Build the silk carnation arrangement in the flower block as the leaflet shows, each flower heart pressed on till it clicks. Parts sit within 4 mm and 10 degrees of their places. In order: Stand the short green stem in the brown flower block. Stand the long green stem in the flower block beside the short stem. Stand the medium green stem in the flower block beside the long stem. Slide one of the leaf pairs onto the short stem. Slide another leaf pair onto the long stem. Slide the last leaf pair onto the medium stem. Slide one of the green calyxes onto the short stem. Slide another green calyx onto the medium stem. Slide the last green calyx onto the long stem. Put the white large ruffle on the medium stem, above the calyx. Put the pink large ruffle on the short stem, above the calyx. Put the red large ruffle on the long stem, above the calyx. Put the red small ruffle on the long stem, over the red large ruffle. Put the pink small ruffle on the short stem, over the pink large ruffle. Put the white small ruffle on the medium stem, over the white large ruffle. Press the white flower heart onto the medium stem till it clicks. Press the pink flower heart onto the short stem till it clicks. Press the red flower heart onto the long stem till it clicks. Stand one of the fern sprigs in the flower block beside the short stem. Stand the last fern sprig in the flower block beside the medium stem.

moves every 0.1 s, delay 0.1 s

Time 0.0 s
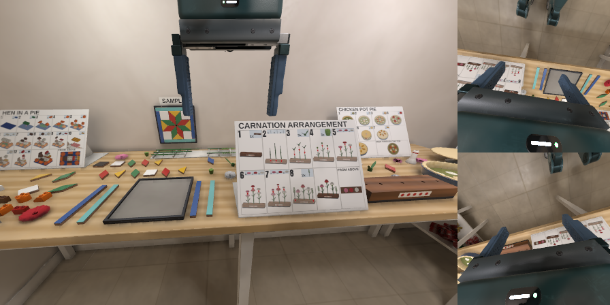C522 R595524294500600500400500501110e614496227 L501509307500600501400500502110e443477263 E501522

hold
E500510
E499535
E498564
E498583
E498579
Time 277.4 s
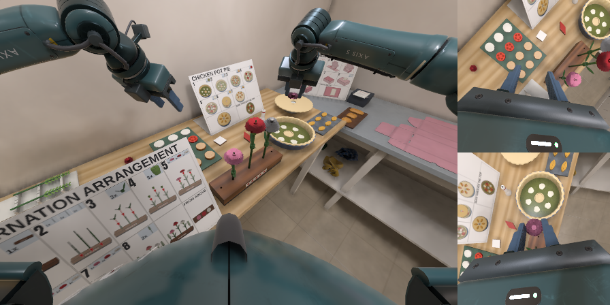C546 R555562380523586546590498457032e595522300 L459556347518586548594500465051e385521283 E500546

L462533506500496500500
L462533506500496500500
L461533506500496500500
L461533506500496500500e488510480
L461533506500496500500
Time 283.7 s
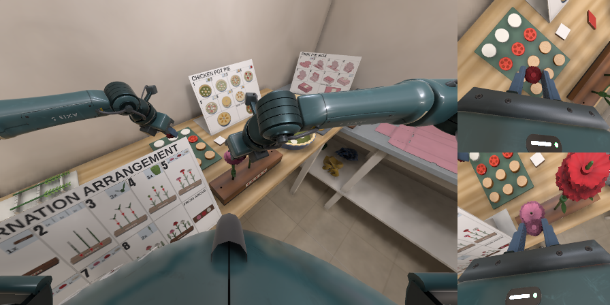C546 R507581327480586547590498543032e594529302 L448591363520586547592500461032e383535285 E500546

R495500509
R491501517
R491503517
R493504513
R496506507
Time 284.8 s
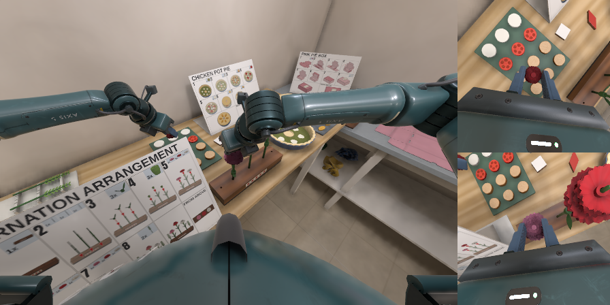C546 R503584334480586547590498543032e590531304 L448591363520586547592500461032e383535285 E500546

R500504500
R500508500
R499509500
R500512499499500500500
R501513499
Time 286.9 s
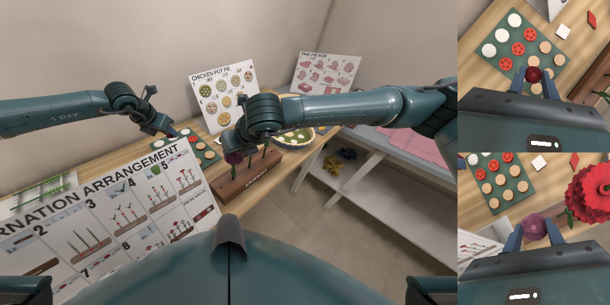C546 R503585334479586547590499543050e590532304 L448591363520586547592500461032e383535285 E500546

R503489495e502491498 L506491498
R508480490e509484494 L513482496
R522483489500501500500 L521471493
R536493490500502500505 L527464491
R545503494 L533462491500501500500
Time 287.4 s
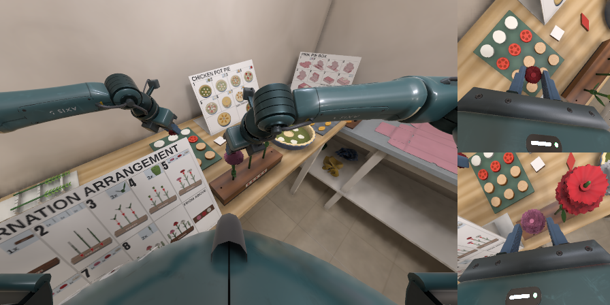C546 R507579331480586547591498542051e595528301 L453584361520586547592500461032e385532286 E500546

R548512498500502500507 L536465489
R546519499 L539469488500501500500e521480515
R543524499499502499503 L542473487500502500500e525479516
R540529499500502499500 L545480486500503500500e528482517
R538533499500502500500 L547485486500503500500
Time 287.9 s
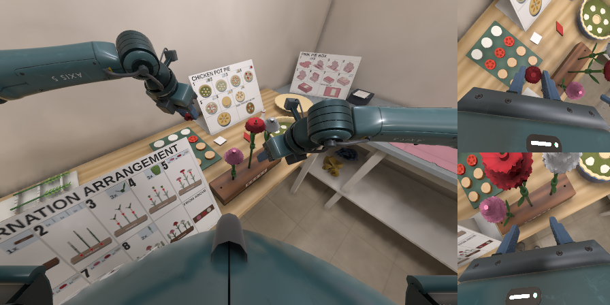C546 R532586329482586547592498539062e616534285 L473566355521586547591500459032e395522294 E500546

R536534499500502500500 L549490485500503500500
R533533499500502500504 L550494484500504500500
R526526499500502500500 L550497484500504500500
R518518499 L549499485500504499500
R509509500 L547499485500505499500
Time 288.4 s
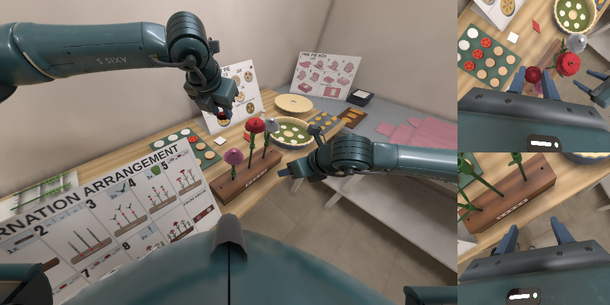C546 R550604329483586548593498536066e626542269 L500561346523586545589500454032e414516303 E500546

L542499487500507500500e532494507
R500500500e499496502 L526499491500509500500
Re500496501 L510499496500508500500
L501499500500505499500
R500500500
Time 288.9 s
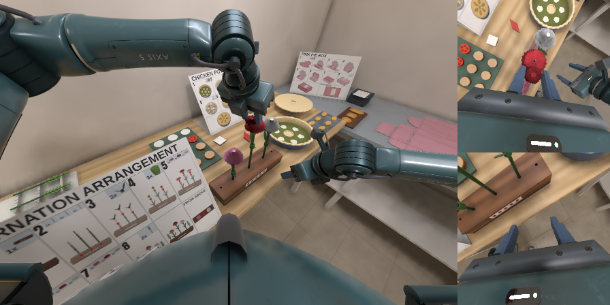C546 R553606329483586548593498536066e627541267 L517560340529586542582500443032e427514306 E500546

L500501500
hold
hold
L500500500
L503500504
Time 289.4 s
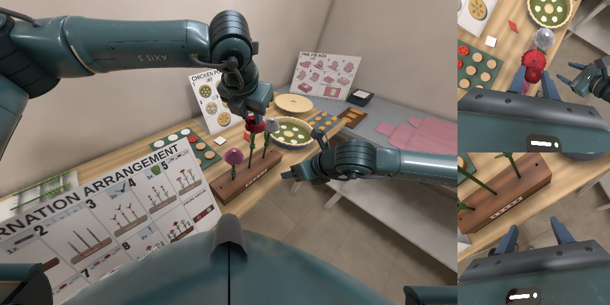C546 R553606329483586548593498536066e627541267 L517560340530586541581500441032e426515307 E500546

L508501512
L510503516
L509504514
L506505509
L503507504
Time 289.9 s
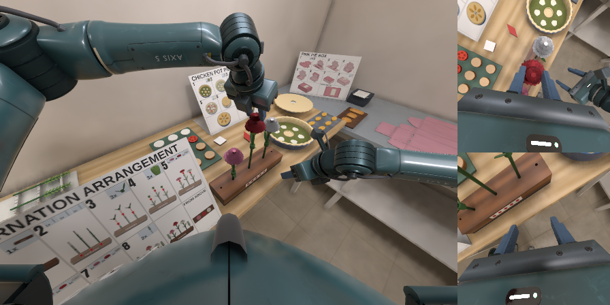C546 R553606329483586548593498535066e627541267 L521561346530586541581500441032e431516308 E500546

L501507501
hold
hold
hold
L500504500
L500508500
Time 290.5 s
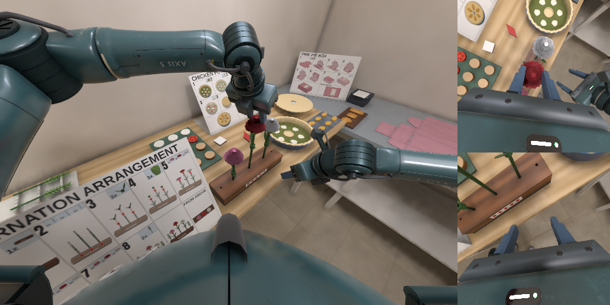C546 R553606329483586548593498536066e627541267 L522564347530586541581500441032e431517308 E500546

L500509500
L499512500
hold
L499512500
hold
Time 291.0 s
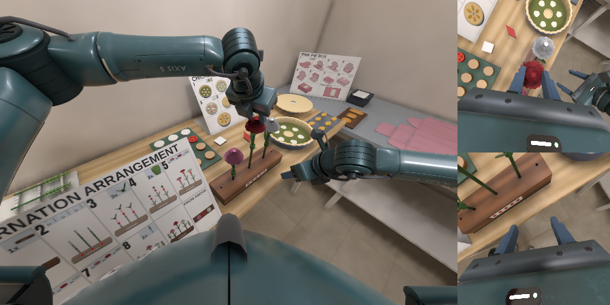C546 R553606329483586548593498536066e627542267 L522565347531585542581499441032e431518309 E500546

hold
L500507500498500502509
L500503501
L500498501
L499494500500500501509
L500494500
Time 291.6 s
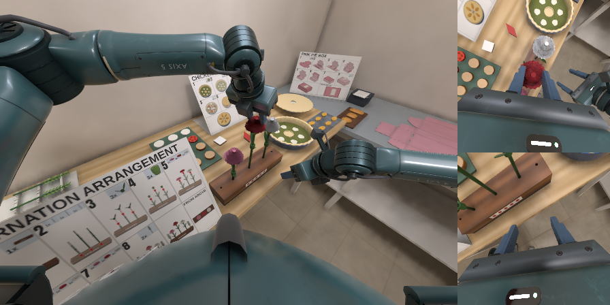C546 R553606329483586548593498536066e627541267 L522565347530586541581500441033e432518308 E500546

hold
hold
hold
L499503500
L499506500500500500518
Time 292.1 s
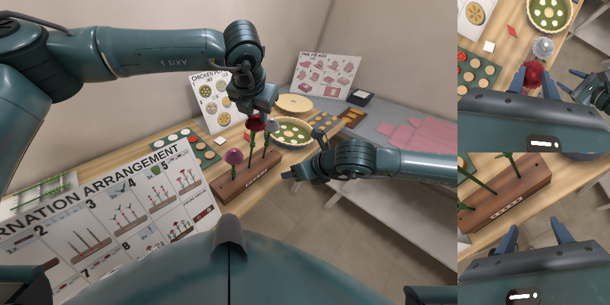C546 R553606329483586548593498536066e627541267 L522563347530586541581500441033e432517308 E500546

L500505500
hold
hold
L499498499
L495488494
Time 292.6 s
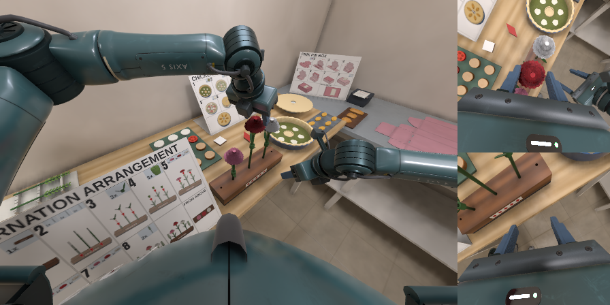C546 R553606329483586548593498536066e627541267 L522565347530586541581500441051e432518309 E500546

L489478490
L473480491499500503500
L457489495498500506497
L448497499498500506500
L445502501498499507496
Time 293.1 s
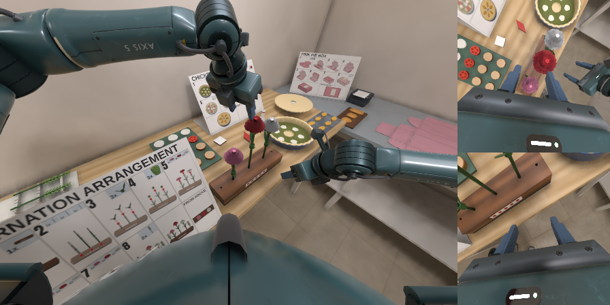C546 R553606329483586548593498536066e627541267 L508557343525588540581504441048e422514305 E500546

L444504502497499508500e466499485
L444504502497500508500
L444504502498500508500
L444504502498500508500
L444504502498500508500
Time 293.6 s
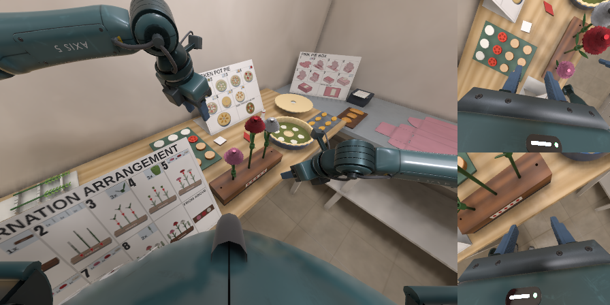C546 R553606329483586548593498536066e627541267 L477559345512592537580513442047e402515297 E500546

L444503502497499508497
L444503502497499508496e475502478
L444504502498500508500
L444505501498500508500
L444507500498499508500
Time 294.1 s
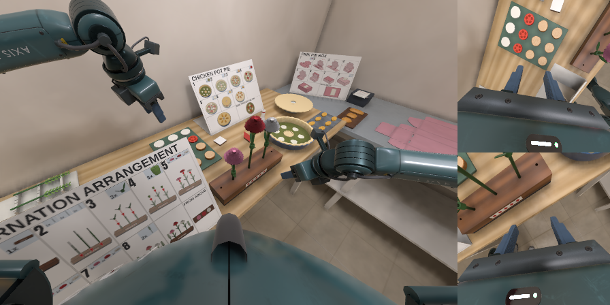C546 R553606329483586548593498536066e627541267 L446561346498594534578522441043e387518285 E500546

L445510499498499508500
L446512498498500509500
L447514496498500508500
L447517495498499508497e485508477
L448520494498499508496
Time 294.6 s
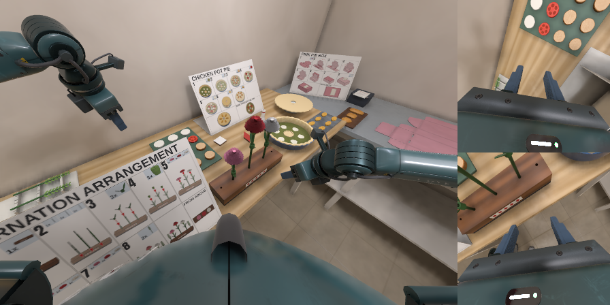C546 R553606329483586548593498536066e627541267 L416567345484594530574531441043e376524273 E500546

L450521493498500508500
L451524491498500508500
L452526490498500508500
L453526490498500508500
L453527489498499508500
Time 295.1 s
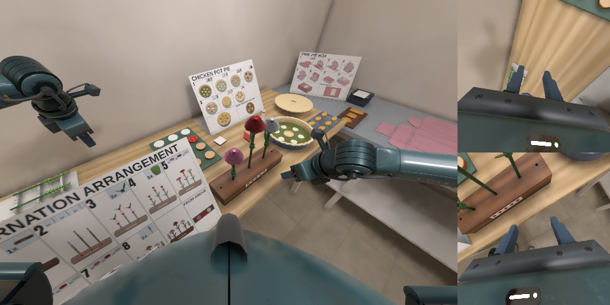C546 R553606329483586548593498536066e627541267 L388580341470592526569540440039e370531260 E500546

L453527489498499508500
L453527490498500508497
L453527490498500507500
L453527489498500507500
L453527489498500508500
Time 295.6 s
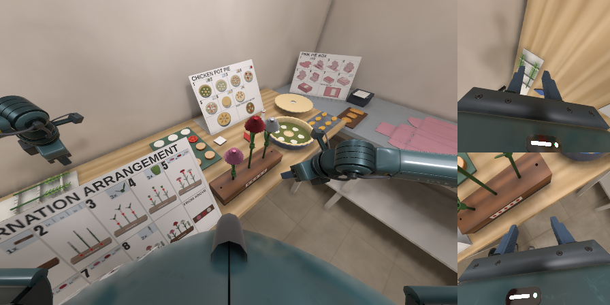C546 R553606329483586548593498536066e627541267 L362595335457587522563547438036e367537251 E500546

L453527490499500508500
L454526490499500508500
L454526489498500508500
L454526490498499507500
L456524491499499507500e500502508
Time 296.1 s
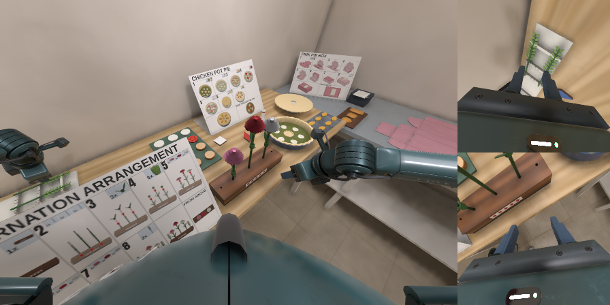C546 R553606329483586548593498536066e627541267 L336610330444581519556553437036e366540248 E500546

L465520492499500506500e501501508
L477513496499500504500e501500507
L489506498500500502500
L497501500
hold
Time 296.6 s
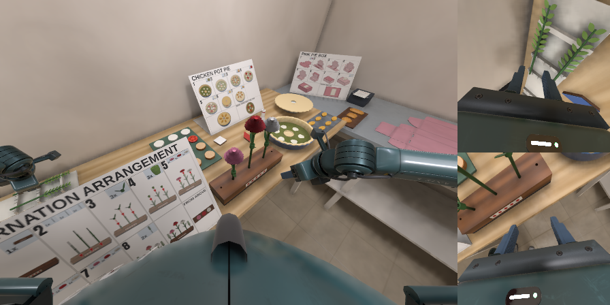C546 R553606329483586548593498536066e627541267 L322618327438577518552557436036e367540251 E500546

hold
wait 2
L495505502500500500489
L489512503500501500480
L486515503
L486515503500500500487
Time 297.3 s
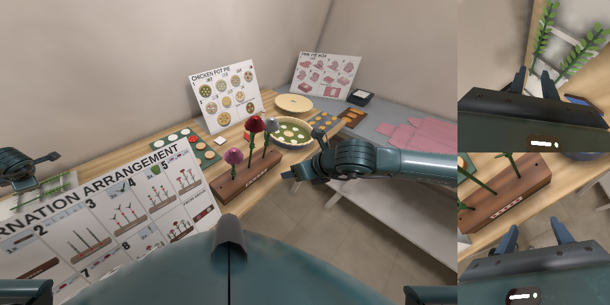C546 R553606329483586548593498536066e627541267 L320620327438577518552557436027e367541253 E500546

L488513503500500500500
L491511503
L492510502
L493509501
L496505501
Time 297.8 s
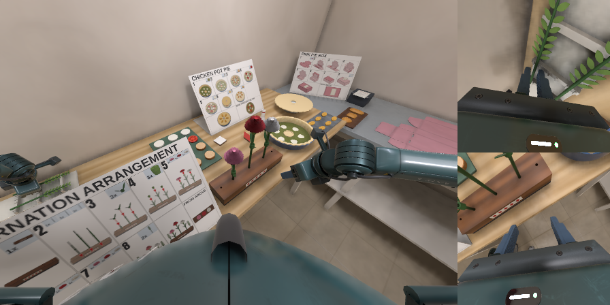C546 R553606329483586548593498536066e627541267 L314628329438577518552557436014e369544260 E500546

L499502500
hold
L500502500500500500486
hold
L499501500
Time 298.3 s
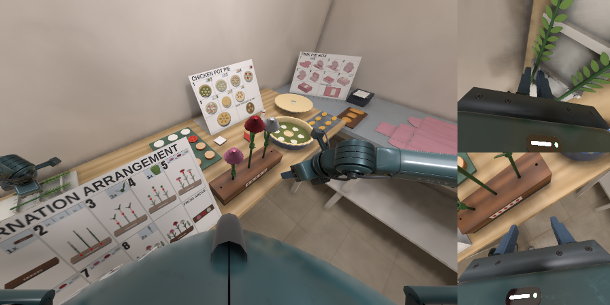C546 R553606329483586548593498536066e627541267 L313629329438577518552557436008e370544261 E500546

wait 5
L500501499
hold
hold
hold
L502491497
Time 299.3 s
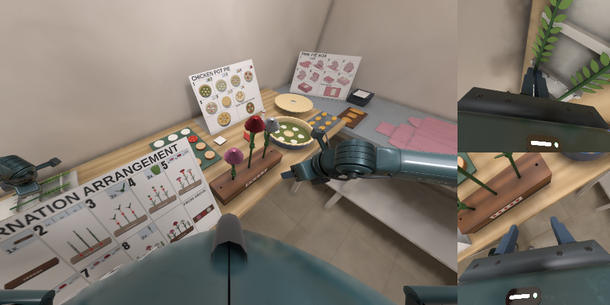C546 R553606329483586548593498536066e627541267 L313629329438577518552557436005e370544261 E500546

L506480494499500499500
L513474493501502494500
L518476495502503489500
L520484498503504485500
L521491501503505482500
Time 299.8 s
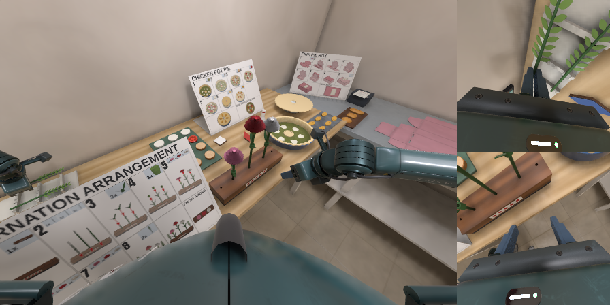C546 R553606329483586548593498536066e627541267 L318619326445581521554553435005e366541250 E500546

L521494502503505482500
L521493502503505482500
L521493502503505482500
L521493502503505482500
L521493501503505482500
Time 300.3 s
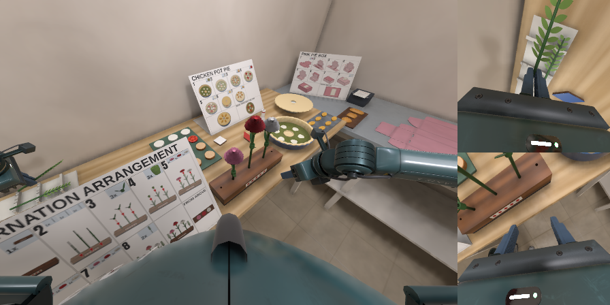C546 R553606329483586548593498536066e627541267 L329614327477593529563537432005e365540243 E500546

L522492501504504482500
L523491501504504482500
L524491502503505482500
L526489501503505482500
L529487501503505482500
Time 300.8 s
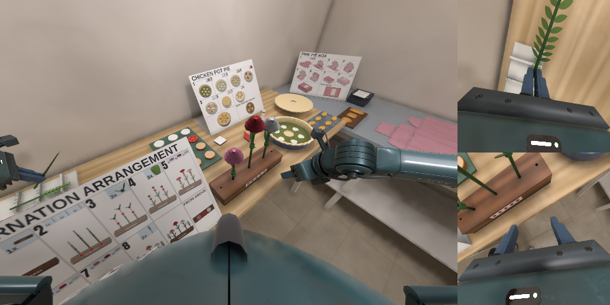C546 R553606329483586548593498536066e627541267 L341610327512593536566519428005e365540241 E500546

L532485501503505482500
L535484501503505482500
L540482501503505482500
L544479501503505482500
L548476501503504483500
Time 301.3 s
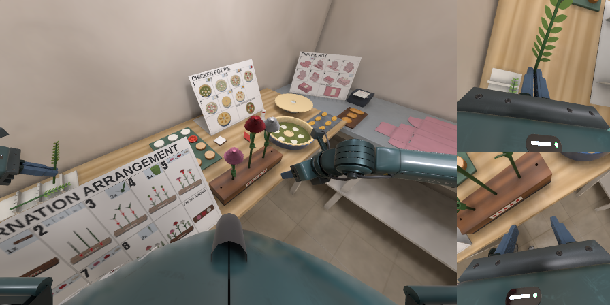C546 R553606329483586548593498536066e627541267 L360601328545581538563502422005e365540240 E500546

L548476500503504485500
L538481500502503489500
L527487500501502492500
L514493500
hold
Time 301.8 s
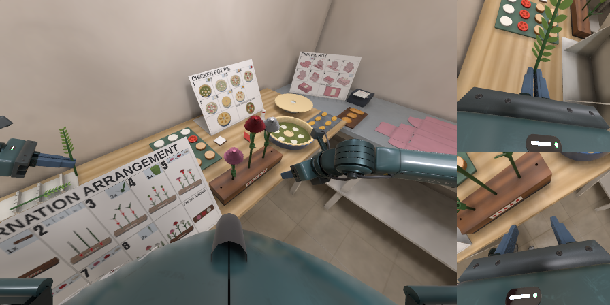C546 R553606329483586548593498536066e627541267 L382591328565566537557490418005e365540235 E500546

hold
hold
hold
B500499493
B500497481
B501495468
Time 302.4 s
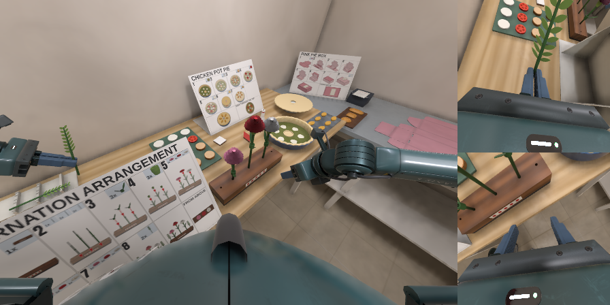C546 R553606329483586548593498536066e628541267 L383590328566565537556490418005e365540235 E500546

B501493456
B501491446
B500489437
B500489431
B501488427
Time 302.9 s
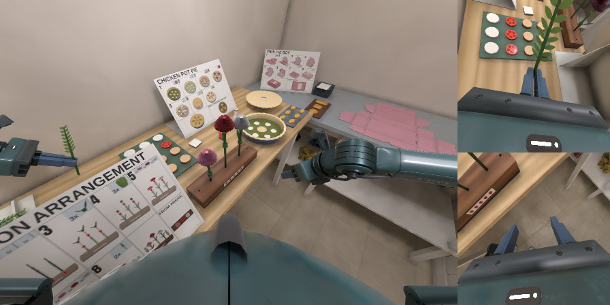C546 R553606329483586548593498535066e628541267 L383590328566565537556490418005e365540235 E500546

B501488426
B501488427
B500489431
B500490437
B500491445
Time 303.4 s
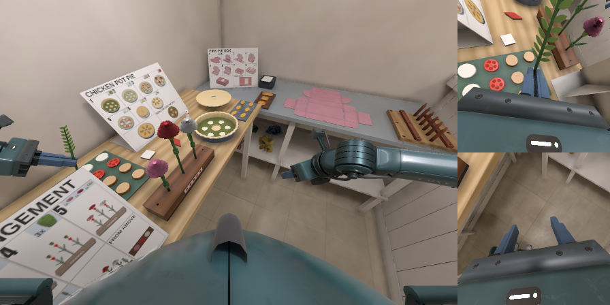C546 R553606329483586548593498536066e627541267 L383590328566565537556490418005e365540235 E500546

B501493455
B501495467
B500497480
L499500500
hold
